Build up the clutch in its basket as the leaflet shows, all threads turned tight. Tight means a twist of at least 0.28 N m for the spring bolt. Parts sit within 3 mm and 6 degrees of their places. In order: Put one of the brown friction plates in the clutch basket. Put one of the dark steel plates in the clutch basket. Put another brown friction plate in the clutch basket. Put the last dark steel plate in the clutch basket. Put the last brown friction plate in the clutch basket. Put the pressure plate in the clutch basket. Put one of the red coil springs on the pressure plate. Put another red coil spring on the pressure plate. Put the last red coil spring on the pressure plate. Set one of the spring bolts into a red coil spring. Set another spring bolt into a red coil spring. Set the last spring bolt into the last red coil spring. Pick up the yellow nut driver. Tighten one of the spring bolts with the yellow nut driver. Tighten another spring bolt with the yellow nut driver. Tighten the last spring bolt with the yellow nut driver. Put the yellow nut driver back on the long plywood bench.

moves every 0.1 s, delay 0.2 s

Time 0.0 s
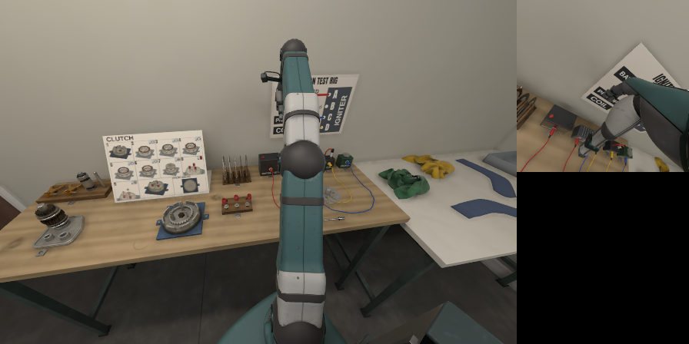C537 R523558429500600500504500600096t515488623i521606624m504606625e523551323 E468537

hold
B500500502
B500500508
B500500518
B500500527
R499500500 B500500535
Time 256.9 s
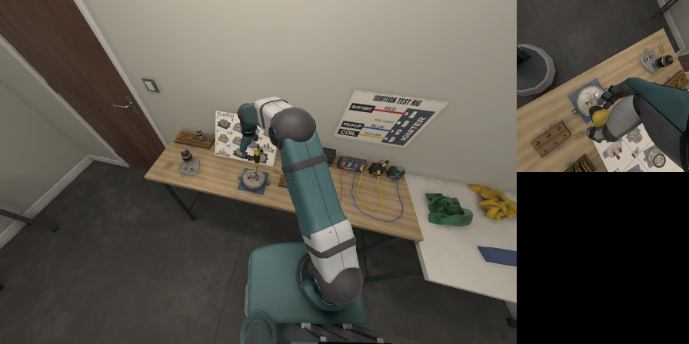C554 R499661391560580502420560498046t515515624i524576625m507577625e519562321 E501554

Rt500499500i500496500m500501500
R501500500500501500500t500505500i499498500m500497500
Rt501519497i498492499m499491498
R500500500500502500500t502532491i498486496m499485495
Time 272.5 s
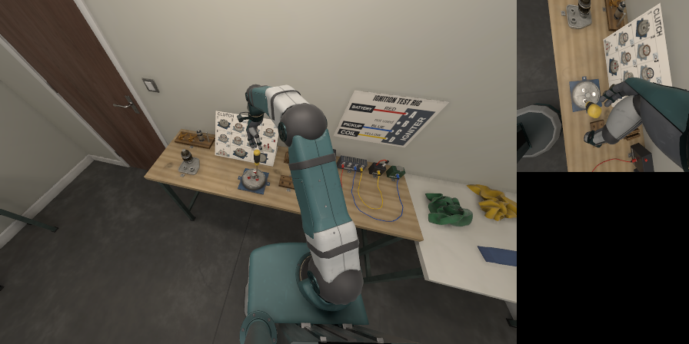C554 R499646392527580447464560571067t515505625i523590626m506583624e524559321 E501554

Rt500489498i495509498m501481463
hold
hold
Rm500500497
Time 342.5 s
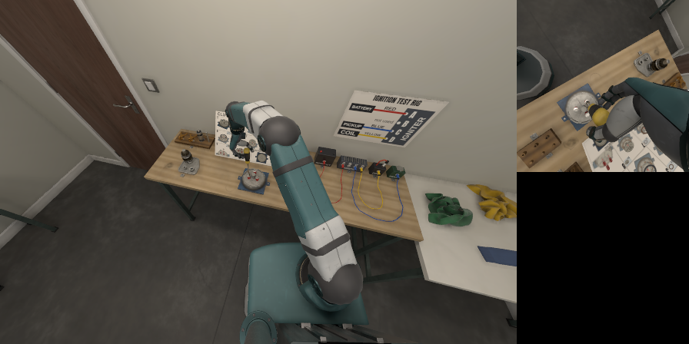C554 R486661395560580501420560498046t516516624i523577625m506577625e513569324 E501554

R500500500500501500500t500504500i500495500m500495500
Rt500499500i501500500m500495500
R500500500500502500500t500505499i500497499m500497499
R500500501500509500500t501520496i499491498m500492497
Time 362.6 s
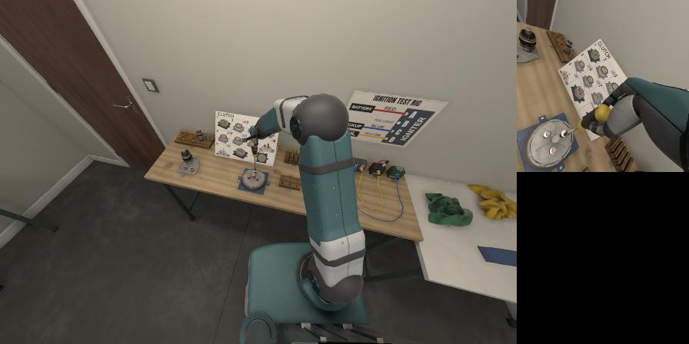C554 R496656404497600499475500597014t515525624i515566625m506541564e528549312 E501554

hold
hold
hold
R499500500
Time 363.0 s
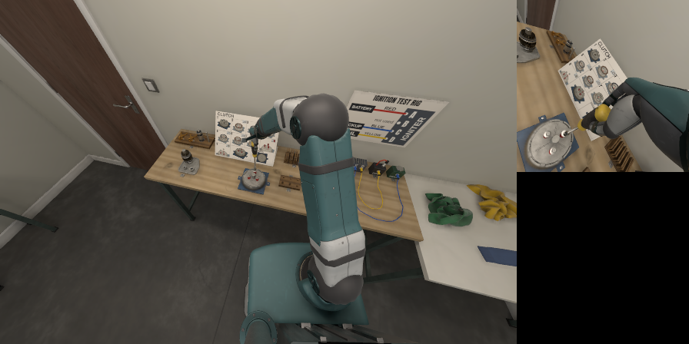C554 R496656404497600499475500597014t515525624i515566625m506540564e528549312 E501554

hold
R498500500
R498500501500500500500
R498500501
hold
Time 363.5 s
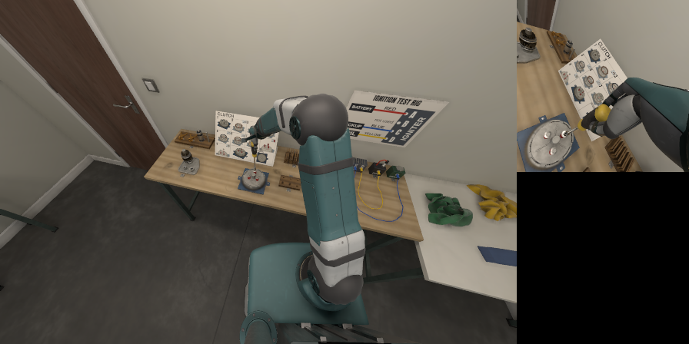C554 R495656404497600499475500597014t515525624i515566625m506540564e528549312 E501554

hold
R500502499
R500503500
R500503500
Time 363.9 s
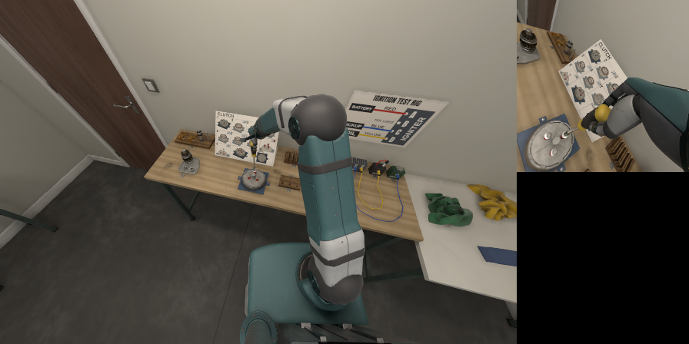C554 R495657405496600499475500597014t515525624i515566625m506540564e528549312 E501554

R500502500
hold
hold
hold
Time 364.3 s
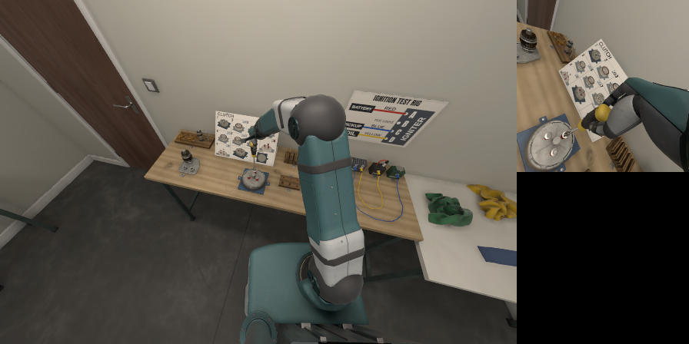C554 R495657405496600499475500597014t515525624i515566625m506540564e528550313 E501554

R500501500
R500499500
hold
R500499500
hold
R501499500
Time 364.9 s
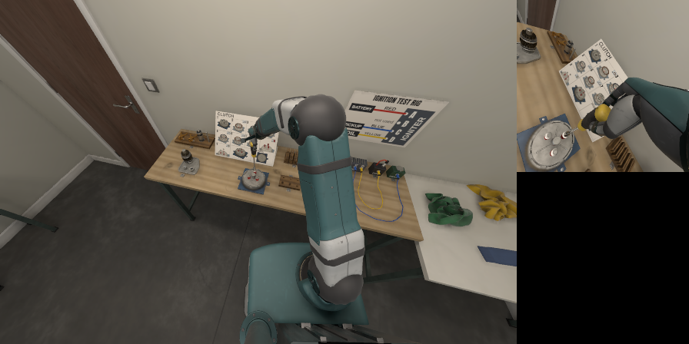C554 R495657405496600499475500597014t515525624i515566625m506540564e528550312 E501554

hold
hold
R500500500
R500501500
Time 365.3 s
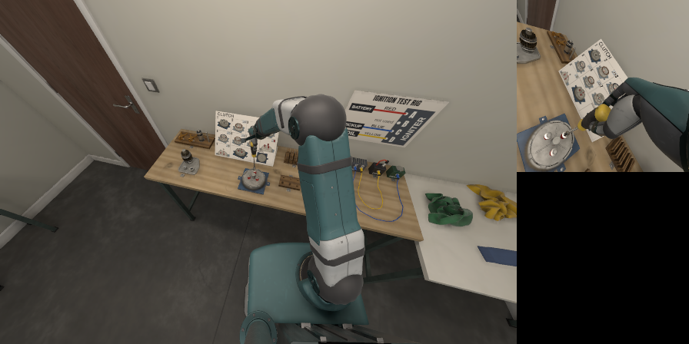C554 R495657405496600499475500597014t515525624i515566625m506540564e528550312 E501554

R500502500
R500502500
hold
hold
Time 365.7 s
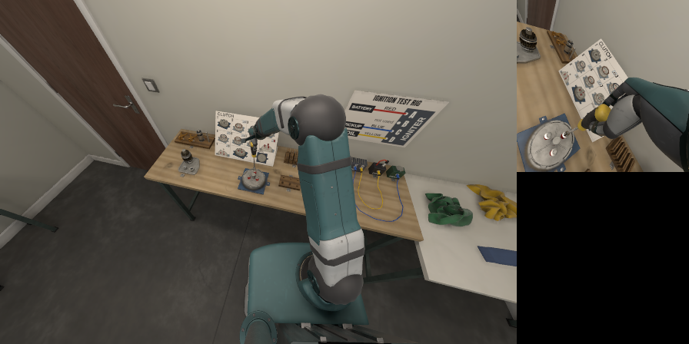C554 R495658405496600499475500597014t515525624i515566625m506540564e528550313 E501554

hold
R500500500
R500500500500499499500
R500500500501496498500
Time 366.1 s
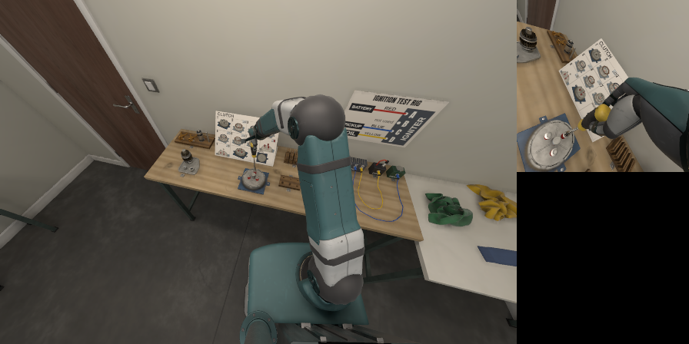C554 R495658405496600499475500597014t515525624i515566625m506540564e528550313 E501554

R499500499501494496500
R499500499502490493500
R499500498503488492500
R499500498503489493500
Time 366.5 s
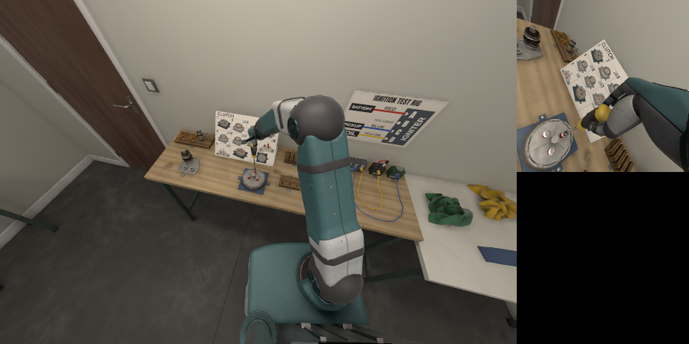C554 R495658405501600500469500595014t515525624i515566625m506540564e527550313 E501554

R499499498502492495500
R500499499500499500500
R501500500498507504500
R502500500497513509500
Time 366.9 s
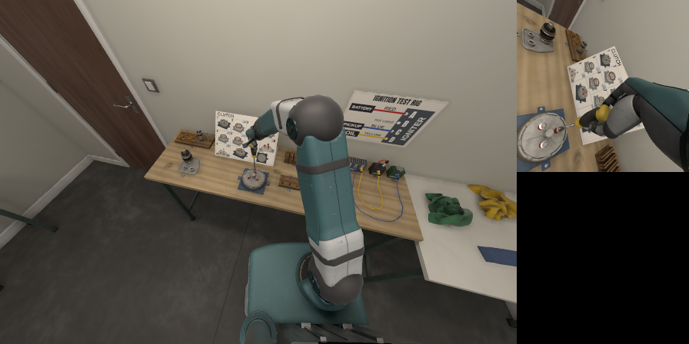C554 R495658404510599504456500590014t517525624i515566625m506540564e527550312 E501554

R503500499496517511500
R504500499496518512500
R504500499497519513500
R503500499498519514500
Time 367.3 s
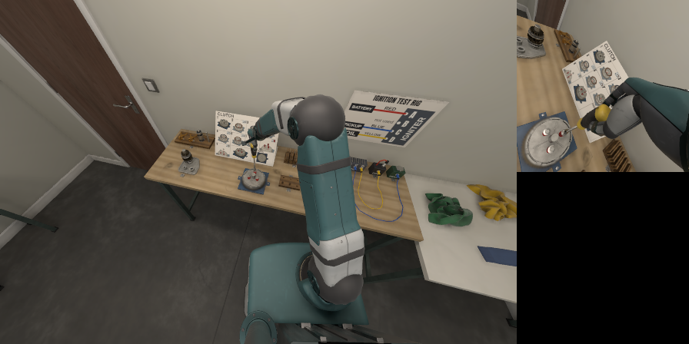C554 R495658404496600499475500597014t516525624i515566625m506540564e528550312 E501554

R503501499499518514500
R503501499500517513500
R503501499501516514500
R503501499502516514500
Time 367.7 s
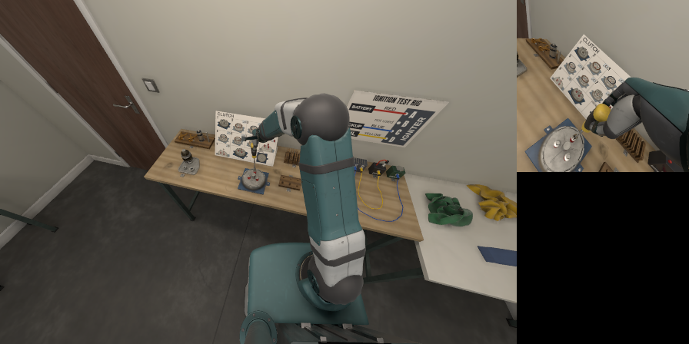C554 R495658403476597501503500600014t514525624i515566625m506540564e529549312 E501554

R502502498502515515500
R502502498504515515500
R502502498505514515500
R502503497506513516500
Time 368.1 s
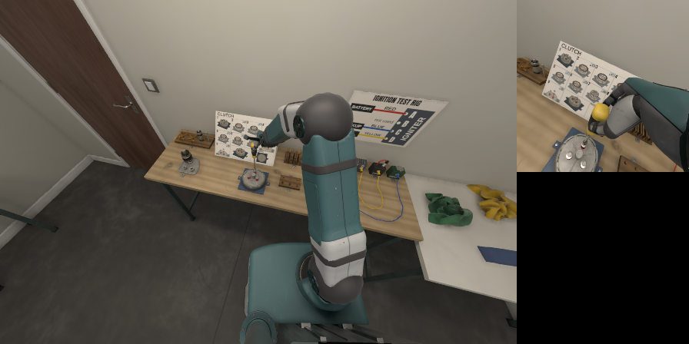C554 R496658403457590512526500597014t514525624i515566625m506540564e530548311 E501554

R502503497507512517500
R501504497508512518500
R501505498510511519500
R501505498511510519500
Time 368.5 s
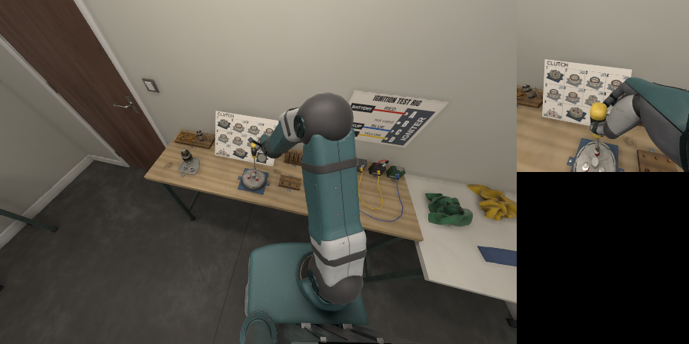C554 R496659403441575530544500590014t514525624i515566625m506540564e530550313 E501554

R501505498510508517500
hold
R499502500500500499500
R499502500497498495500
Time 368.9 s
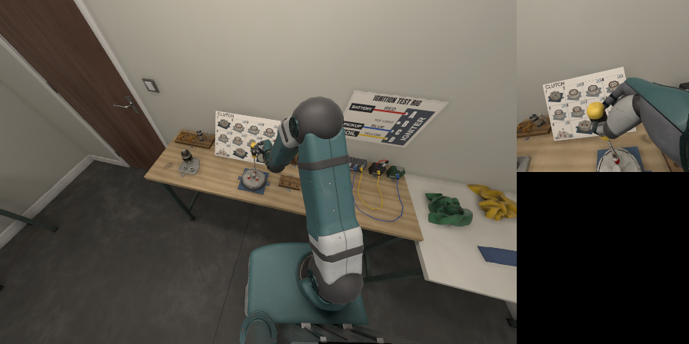C554 R496659403429553547555500583014t515525624i515566625m506540564e529554318 E501554

R499502500496497494500
hold
hold
hold
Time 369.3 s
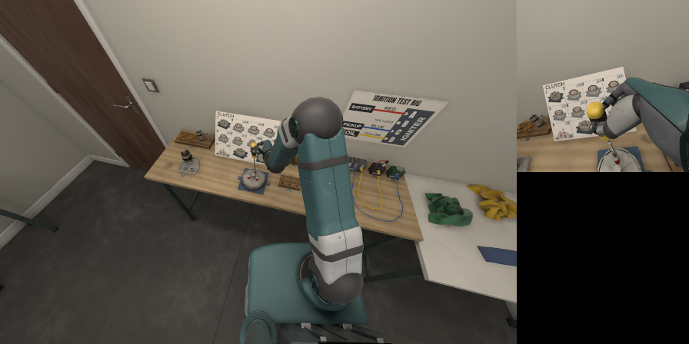C554 R496659403431558543553500585014t515525624i515566625m506540564e529553316 E501554

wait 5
Rt500508498i501492498
Rt501500500i500499500
R499503501t500498500i500502500
R499503501500499499500t500496500i500504500
Rt499491500i500511500m500501503
Rt499482500i500521500m500501505
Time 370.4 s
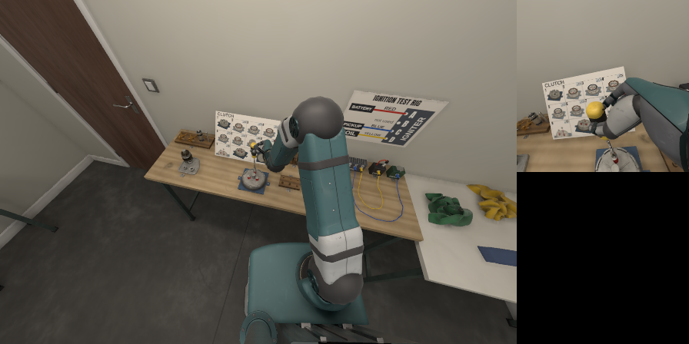C554 R496660403432559543553500585018t515522624i515568625m506540564e529553316 E501554

R500499500500500499500t500487500i500516500m500502507
R500499500500499498500
R499499501499496492500m500502505
R499498501498491484500
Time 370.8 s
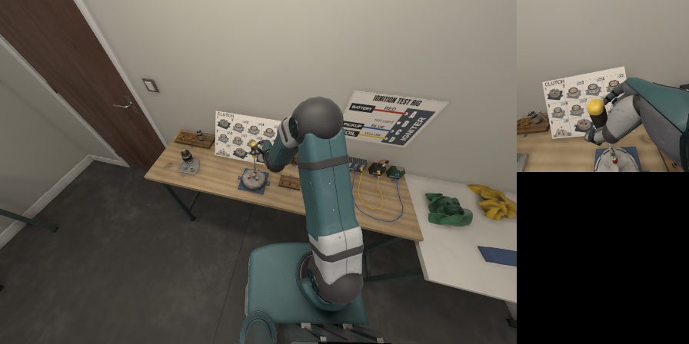C554 R496660403432560543552499585043t515507624i515587625m506542571e529553316 E501554

R498496502496485475500
R497494503494479468500
R495494505491473462500
R494496505488467461500
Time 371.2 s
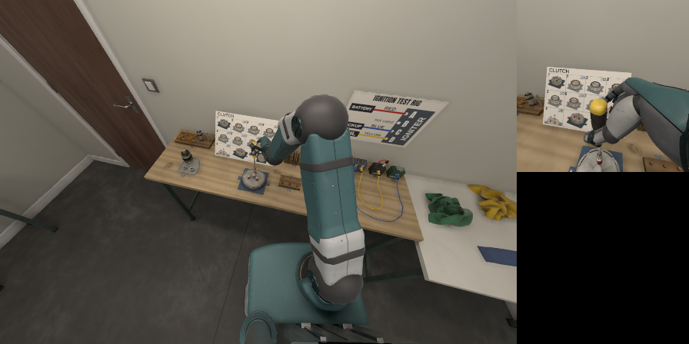C554 R496659403450583526531489594045t515506624i515587625m506543574e530549313 E501554

R494498504486463462500
R494499504484459464500
R493499503482456467500
R493498501482454471500
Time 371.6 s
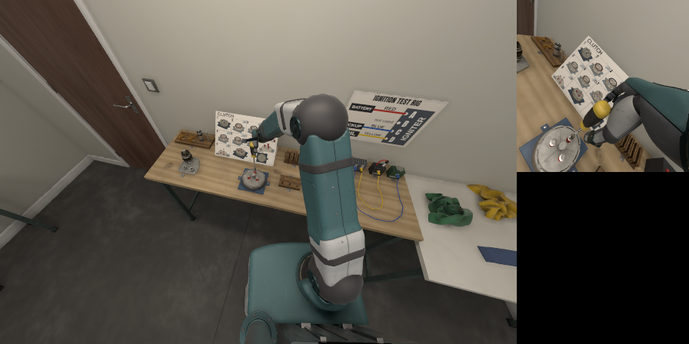C554 R495659404499600493475506597045t515506624i515588625m506543574e527551314 E501554

R494495500482452476500
R495491499482451480500
R496488497484450484500
R498486496486449488500
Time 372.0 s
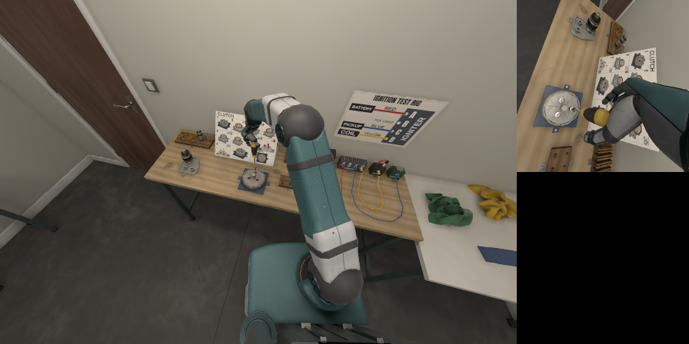C554 R495656404545588485429546553045t515506624i515588625m506543574e521563323 E501554

R499484495490449492500
R501484495493450495500
R502485495496451498500
R503487495499451499500
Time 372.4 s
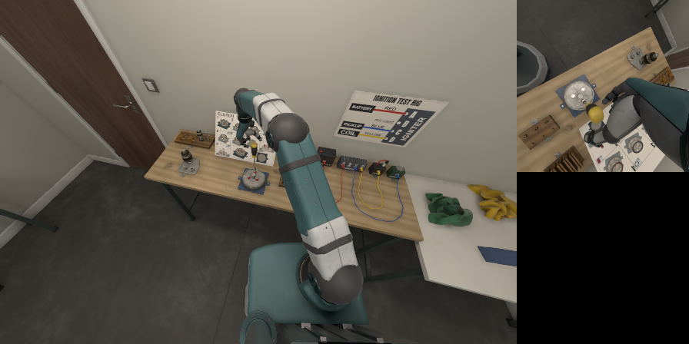C554 R495650403559580513421560485045t515506624i515588625m506543574e518568325 E501554

R503490496500451500500
R504493496500452500500
R505497497500453500500
R505499498499454500500
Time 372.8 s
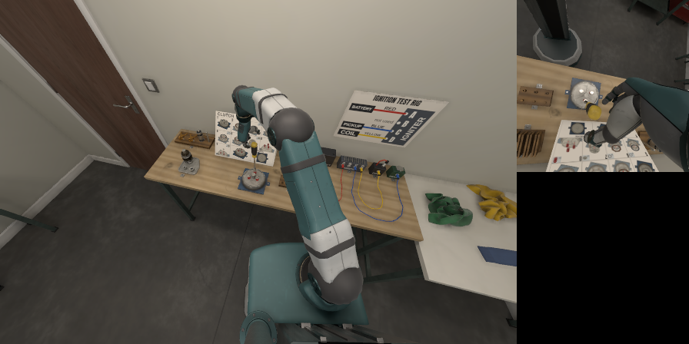C554 R495645403536580549452560436045t515506624i515588625m506543574e519560320 E501554

R505500499499457500500
R504500499500462500500
R503500500500470500500
R503499501500479500500
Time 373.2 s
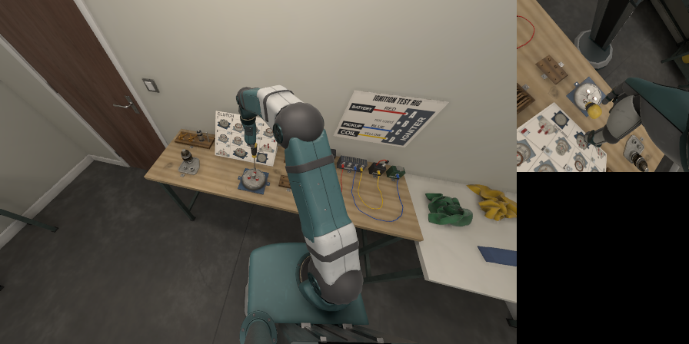C554 R495645403500580560500560420045t515506624i515588625m506543574e522555316 E501554

R502500500500488500500
hold
hold
hold
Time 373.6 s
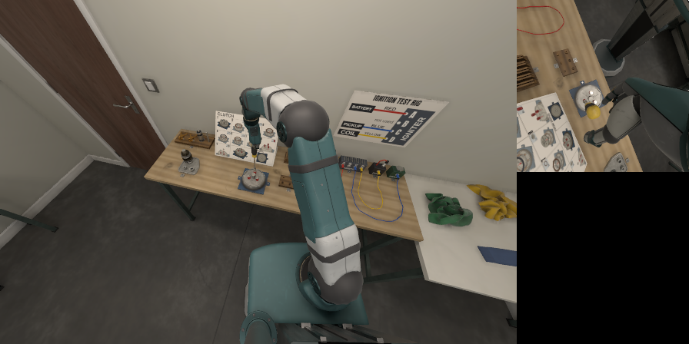C554 R496645403487580559517560422045t515506624i515588625m506543574e523554316 E501554

hold
hold
hold
Rt500499500i501502500m500500502
Rt500494501i503507501m500502518
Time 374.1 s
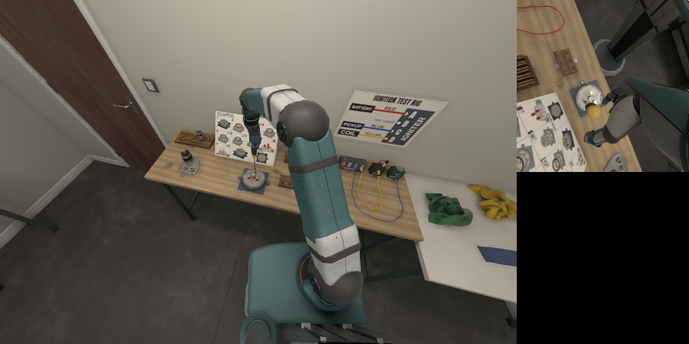C554 R496645403488580559516560422045t515506624i515588625m506543574e523554316 E501554

Rt500488500i506514500m499522541
Rt500485499i506513499m500545544
Rt500488498i506509498m501553530
Rm502538511
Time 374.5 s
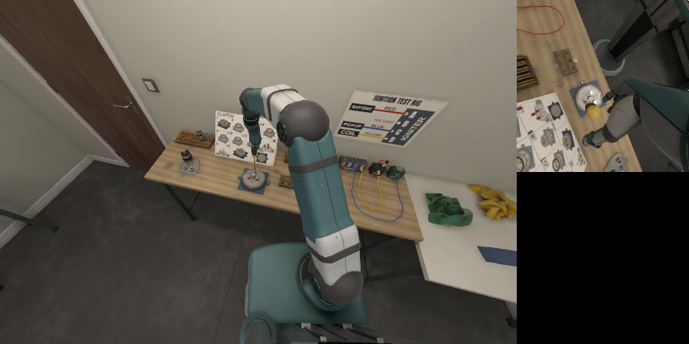C554 R496645403488580559516560422065t515497625i519599626m505554607e523554316 E501554

Rm501522500
Rm500510499
Rt500503501i500496501m500498499
R500502500t500512501i500484501m500488500
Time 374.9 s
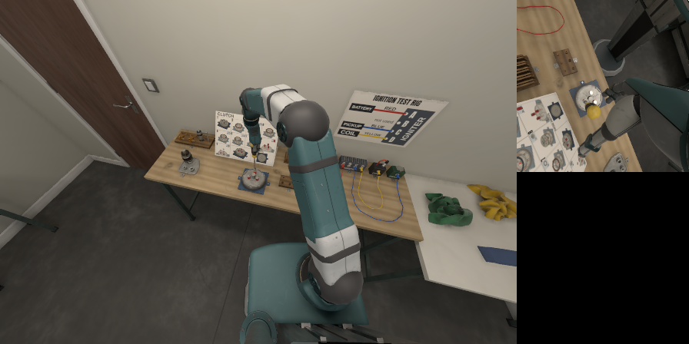C554 R496645403488580559516560422096t515488623i524605624m506604626e523554316 E501554

R500504500t500511501
R501509500t500512500i500489500m500488500
R501514501t500504500m500495500
R501520501t500505500m500496500
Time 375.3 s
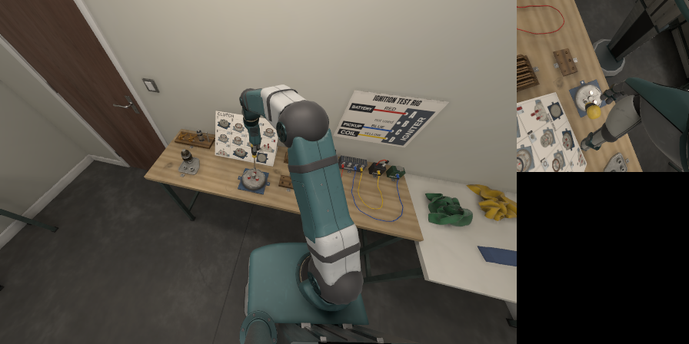C554 R496646403488580559516560422078t515499624i524590625m506594625e523555316 E501554

R501523500t500504500i500498500m500499500
R501522500500501500500t500502500i500499500m500498500
R501519500t500504500i500498500m500497500
R501513501t500501500i500501500m500499500
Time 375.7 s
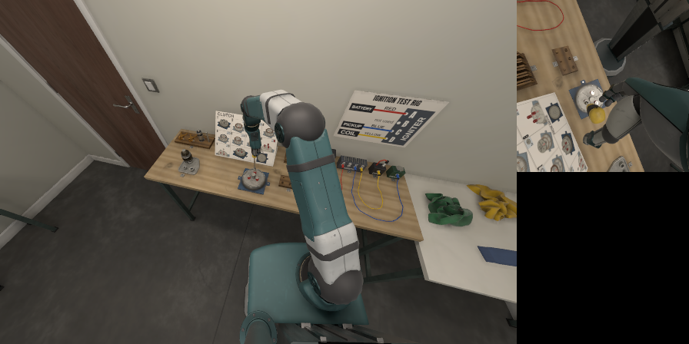C554 R496655403488580559516560422068t515505624i524587625m506588625e522558319 E501554

R501507500i500501500
R500503500
hold
hold
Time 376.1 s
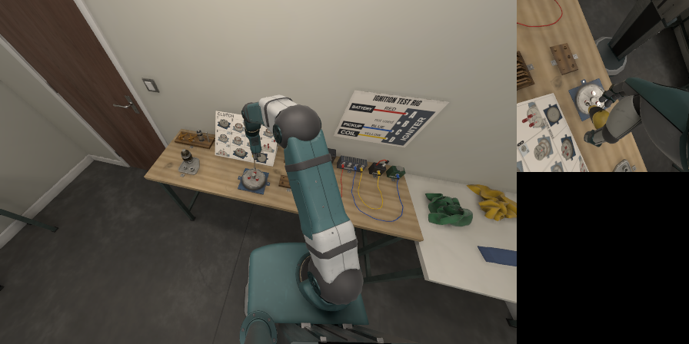C554 R496660403488580559516560422066t515506624i524587625m506587625e522560320 E501554

Rt500503500i500496500m500496500
Rt500505500i500495500m500495500
Rt500505500i500495500m500495500
R500499500500501500500t500505500i500495500m500495500
